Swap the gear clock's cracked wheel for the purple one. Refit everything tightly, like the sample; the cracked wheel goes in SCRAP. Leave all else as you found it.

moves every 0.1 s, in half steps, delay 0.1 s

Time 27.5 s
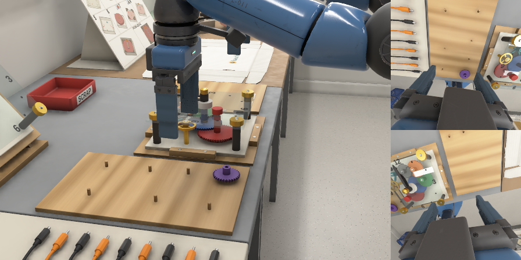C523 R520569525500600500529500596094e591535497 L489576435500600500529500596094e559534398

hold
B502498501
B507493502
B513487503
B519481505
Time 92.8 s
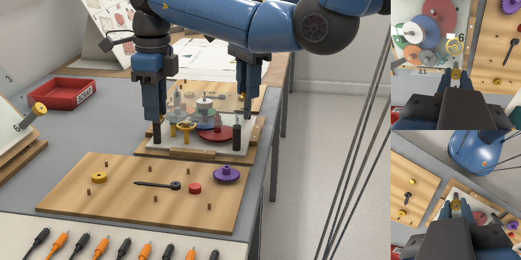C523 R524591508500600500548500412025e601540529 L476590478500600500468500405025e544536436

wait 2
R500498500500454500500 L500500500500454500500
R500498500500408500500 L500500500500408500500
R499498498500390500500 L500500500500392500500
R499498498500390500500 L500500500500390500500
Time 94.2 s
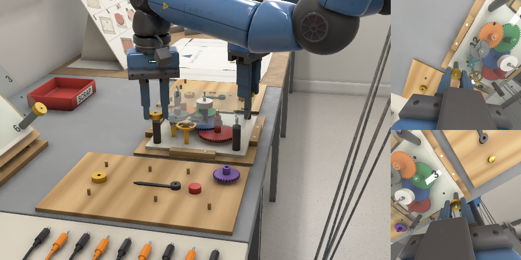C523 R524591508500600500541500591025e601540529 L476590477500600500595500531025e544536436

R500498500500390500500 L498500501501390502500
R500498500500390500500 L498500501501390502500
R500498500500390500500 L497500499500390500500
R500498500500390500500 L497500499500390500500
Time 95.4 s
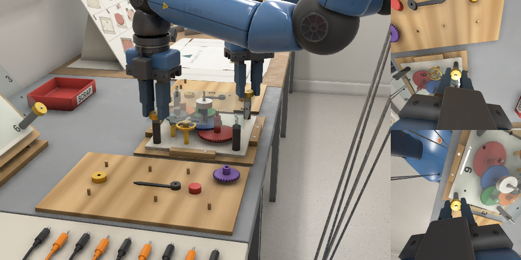C523 R524591507500600500408500461025e601540529 L476590478500600500409500541025e544536436

R500498500500390500500 L499500498498390501500
R500498500500390500500 L499500498500390500500
R500498500500390500500 L501500497500390500500
R500498500500398500510 L501500497500398500510
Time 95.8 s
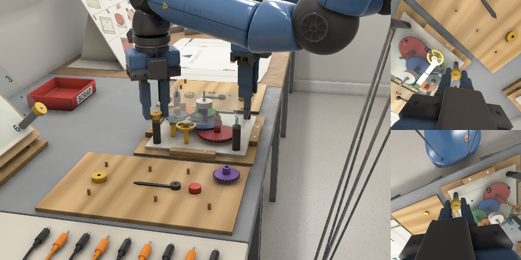C523 R524590508500600500477500403025e601540529 L476590478500600500413500451025e544536436

R502498499500436500500 L502500499500436500500
hold
L502500499500496500500
R500498500500500500500
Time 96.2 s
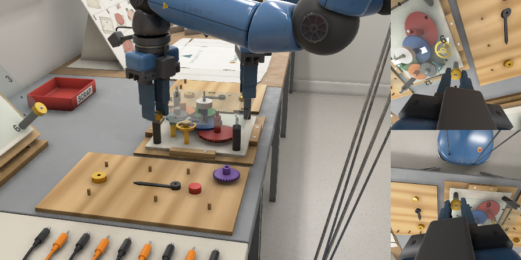C523 R524590508500600500506500400035e601540529 L476590478500600500431500428035e544536436

hold
R500500500500508500500 L498500501500508500500
R500500500500546500500 L498500501500548500500
R500500500500588500500 L500498500500588500500
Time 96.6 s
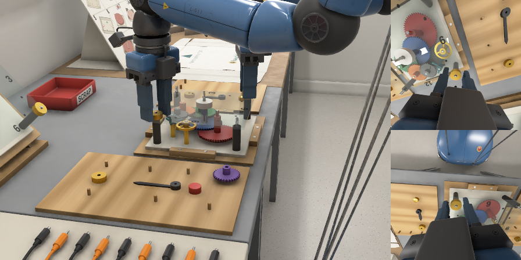C523 R524590508500600500499500400035e601540529 L476590478500600500426500433035e544536436

R500500500500606500500 L500498500500606500500
R502500499500610500500 L500500500500610500500
R502500499500610500500 L500500500500610500500
R500500500500610500500 L500498500500610500500
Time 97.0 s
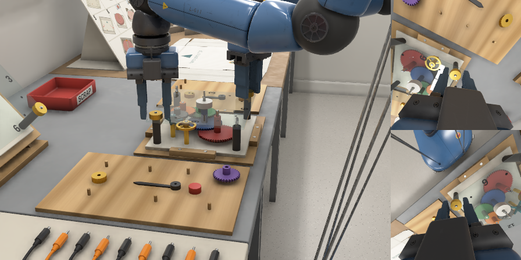C523 R524590507500600500421500439035e601540529 L476590478500600500401500517035e544536436

R500500500500610500500 L500498500500610500500
R500498500500608500500 L500500500500608500500
R500498500500608500500 L500500500500608500500
R500500500500610500500 L502500499500610500500
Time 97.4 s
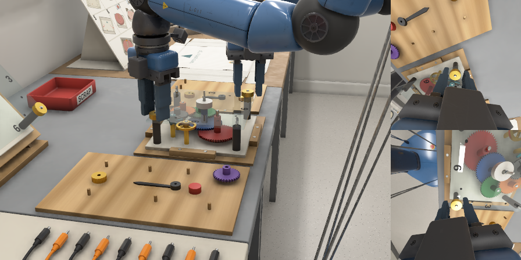C523 R524590508500600500401500517035e601540529 L476590478500600500446500584035e544536436

R500500500500610500500 L502500499500610500500
R500500500500610500500 L500500500500610500500
R500500500500610500500 L500498500500610500500
R500500500500610500500 L500498500500610500500
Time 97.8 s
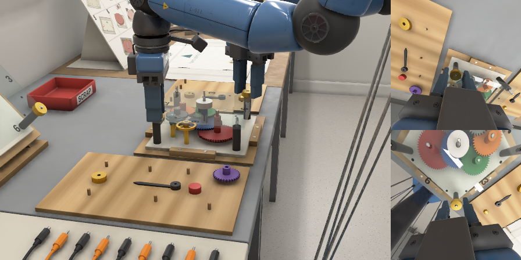C523 R524590508500600500447500585035e601540529 L476590478500600500526500596035e544536436

R500498500500610500500 L500500500500610500500
R500498500500610500500 L500500500500610500500
R500500500498608501500 L500500500500608500500
R500500500498608501500 L500500500500608500500
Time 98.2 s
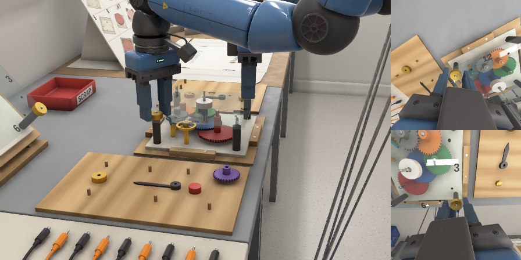C523 R524590508500600500527500596035e601540529 L476590477500600500589500546035e544536436

R502500499500610500500 L500498500500610500500
R502500499500610500500 L500498500500610500500
R500500500500610500500 L500500500500610500500
R500498500500610500500 L500500500500610500500
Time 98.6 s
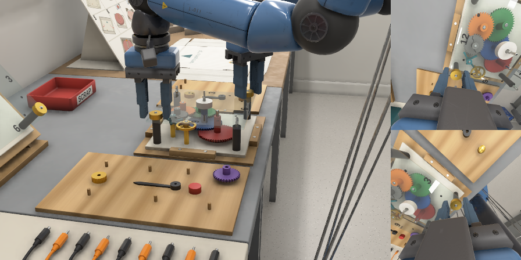C523 R524590507500600500584500554035e601540529 L476590478500600500597500474035e544536436

R500498500500610500500 L500500500501610502500
R500500500498610501500 L500500500501610502500
R500500500498610501500 L502500499500610500500
R500500500500610500500 L500498500500610500500
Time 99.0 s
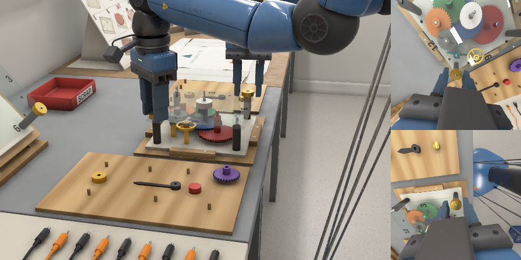C523 R524590508500600500596500473035e601540529 L476590478500600500546500411035e544536436

R500500500500608500500 L500498500500608500500
R500500500500602500500 L500500500500602500500
R500498500500564500500 L500500500500564500500
hold
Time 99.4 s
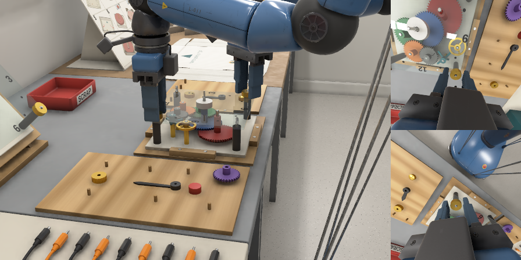C523 R524590508500600500549500413035e601540529 L476590478500600500469500405035e544536436

hold
R502500499500500500465 L500500500500500500465
hold
hold
hold
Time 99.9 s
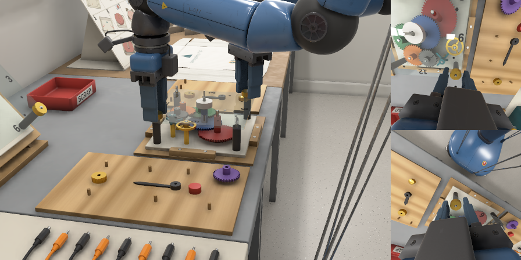C523 R524590507500600500548500412035e601540529 L476590478500600500468500405024e544536436

hold
hold
hold
hold
R500500500500454500500 L502498499500454500500
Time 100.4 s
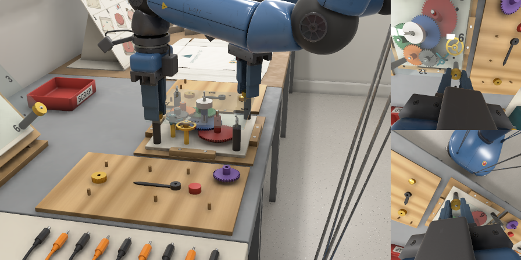C523 R524590507500600500548500412023e601540529 L476590478500600500468500405023e544536436

R500500500500408500500 L502498499500408500500
R500500500500392500500 L501498502500392500500
R500500500500390500500 L501498502500390500500
R500500500500390500500 L501498502500390500500
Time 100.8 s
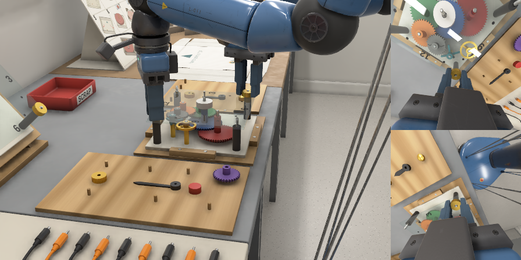C523 R524590508500600500595500469023e601540529 L476590477500600500542500409023e544536436

R500500500500390500500 L501498502500390500500
R500500500500390500500 L501498502500390500500
R500500500500390500500 L501498502500390500500
R500500500500390500500 L501498502500390500500
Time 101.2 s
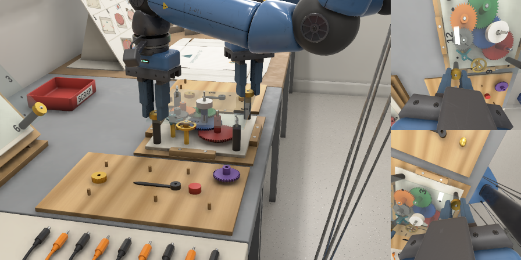C523 R524590508500600500591500541023e601540529 L476590477500600500592500460023e544536436

R500500500500390500500 L499498503500390500500
R500500500500390500500 L499498503500392500500
R500500500500390500500 L499498503500390500500
R500500500500390500500 L500498500500390500500
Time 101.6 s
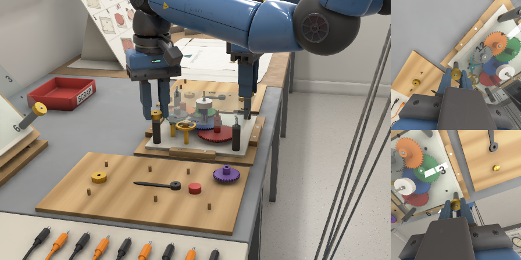C523 R524590507500600500521500598023e601540529 L476590477500600500586500550023e544536436

R500500500500390500500 L500498500500390500500
R501500502500390500500 L500498500500390500500
R501500502500390500500 L500498500500390500500
R501500502500390500500 L499498498500390500500
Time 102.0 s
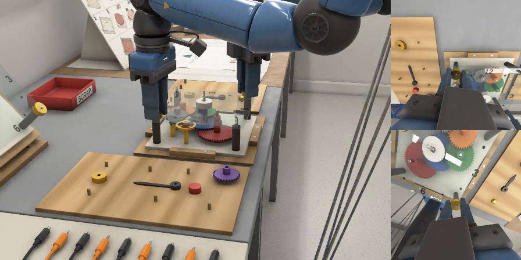C523 R524590507500600500442500581023e601540529 L476590478500600500521500598023e544536436

R503500501500390500500 L499498498500390500500
R503500501500390500500 L499498498500390500500
R503500501500390500500 L499498498500390500500
R503500501500390500500 L499498498500390500500
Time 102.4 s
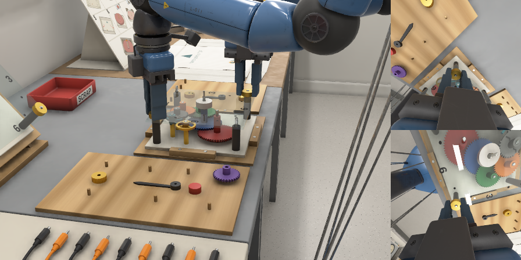C523 R524590507500600500401500511023e601540529 L476590478500600500442500581023e544536436

R503500501500392500500 L499498498500390500500
R501500502500392500500 L499498498500390500500
R501500502500390500500 L499498498500390500500
R502500499500390500500 L499498498500390500500
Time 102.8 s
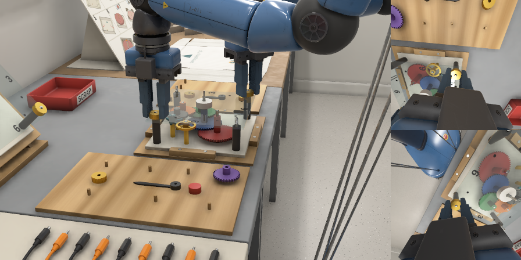C523 R524590508500600500425500434023e601540529 L476590478500600500401500511023e544536436

R502500499500390500500 L499498498500390500500
R502500499500390500500 L501498497500390500500
R502500499500398500511 L501498497500396500511
R502500499500436500500 L502500499500436500500
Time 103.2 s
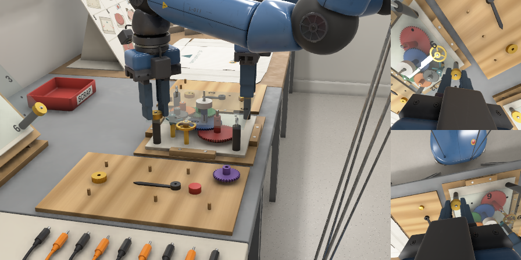C523 R524590508500600500495500400023e601540529 L476590478500600500424500435023e544536436

R500500500500476500500 L502500499500478500500
hold
hold
L500498500
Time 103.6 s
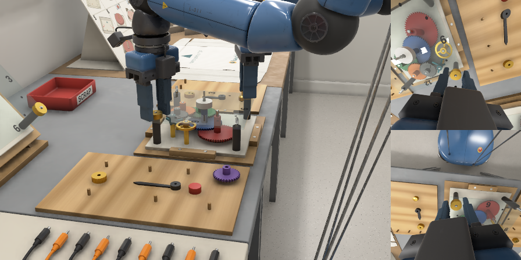C523 R524590508500600500506500400034e601540529 L476590477500600500430500428034e544536436

R500498500500508500500 L500498500500508500500
R500500500500548500500 L498500501500546500500
R500500500500588500500 L500500500500588500500
R500500500500606500500 L500500500500606500500
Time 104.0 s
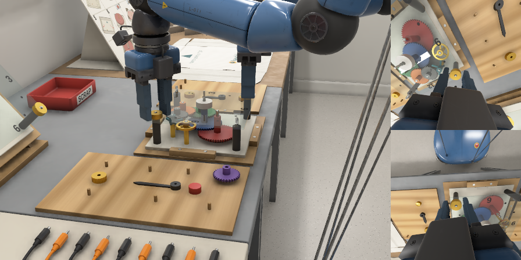C523 R524590508500600500472500404034e601540529 L476590477500600500410500456034e544536436

R502498499500608500500 L500500500500608500500
R502500499500610500500 L500498500500610500500
R500500500500610500500 L500498500500610500500
R500500500500610500500 L502500499500610500500
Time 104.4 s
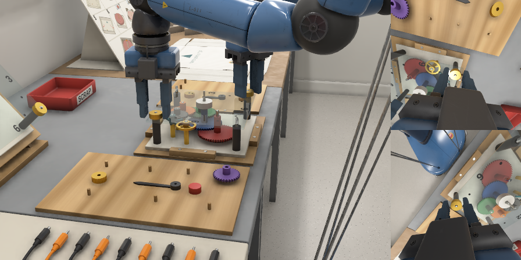C523 R524590507500600500415500447034e601540529 L476590477500600500404500527034e544536436

R500498500500610500500 L500500500500610500500
R500498500500610500500 L500500500500610500500
R500500500500610500500 L500500500500610500500
R500500500500608500500 L500500500500610500500
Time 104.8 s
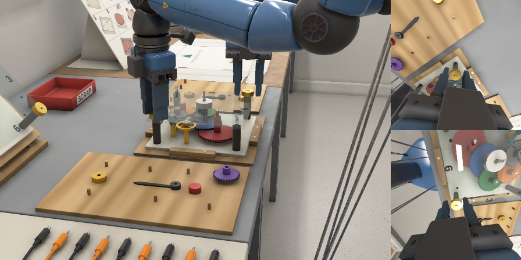C523 R524590507500600500407500538034e601540529 L476590477500600500465500594034e544536436

R500500500500608500500 L500498500500608500500
R500500500500610500500 L500498500500608500500
R500500500500610500500 L502500499500610500500
R500500500500610500500 L502500499500610500500
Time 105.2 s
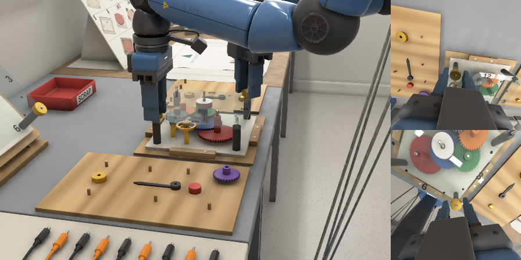C523 R524590508500600500465500594034e601540529 L476590477500600500546500589034e544536436

R502498499500610500500 L500500500500610500500
R502498499500610500500 L500500500500610500500
R500500500500610500500 L500500500500610500500
R500500500498610501500 L500498500498610501500
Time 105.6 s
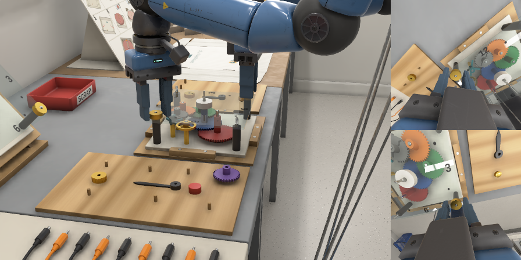C523 R524590507500600501537500593034e601540529 L476590477500600501593500536034e544536436

R500500500498610501500 L500498500498610501500
R501500502500608500500 L501500502500608500500
R500500500500608500500 L501500502500608500500
R500500500500610500500 L500500500500610500500
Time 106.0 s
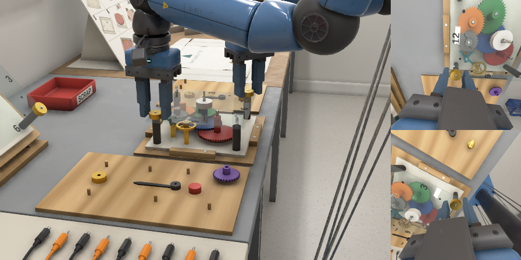C523 R524590508500600500593500536034e601540529 L476590478500600500589500455034e544536436

R500498500500610500500 L500498500500610500500
R500498500500610500500 L500498500500610500500
R500500500500610500500 L500500500500610500500
R500500500500610500500 L500500500500610500500
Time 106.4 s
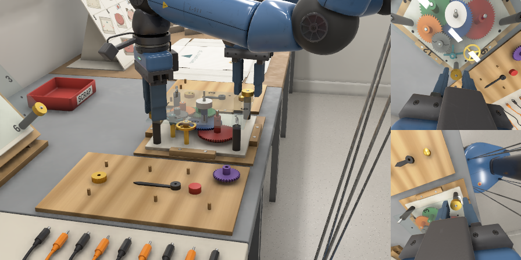C523 R524590508500600500584500445034e600540529 L476590478500600500516500401034e544536436

R500500500500602500500 L500500500500602500500
R500500500500562500500 L500500500500564500500
R502500499501522502500
hold
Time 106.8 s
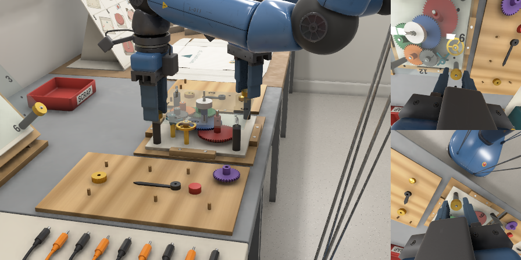C523 R524590508500600500548500412034e601540529 L476590478500600500468500405034e544536436

R500498500500500500466 L502498499500500500466
hold
R500500500 L500500500
hold
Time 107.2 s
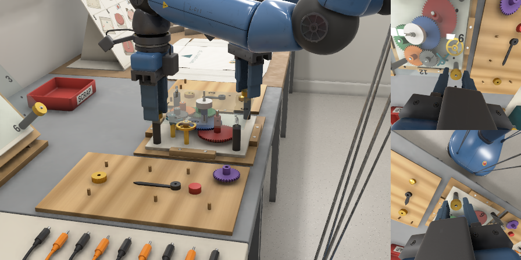C523 R524590508500600500548500412027e601540529 L476590478500600500467500405034e544536436

hold
hold
hold
hold
R500500500500452500500 L500500500501454502500
